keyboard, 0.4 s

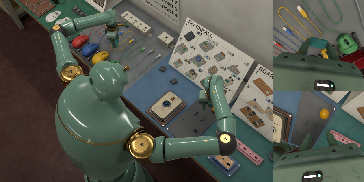R 226 1435 786, 1 100 0, 99 -1 -11, 48. L -262 1476 1276, 0 100 1, -19 1 -98, 55. Base. Camera 1551, -8 84 53, 100 9 0

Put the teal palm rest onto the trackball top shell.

L> d45 f1 s84 q10 x10
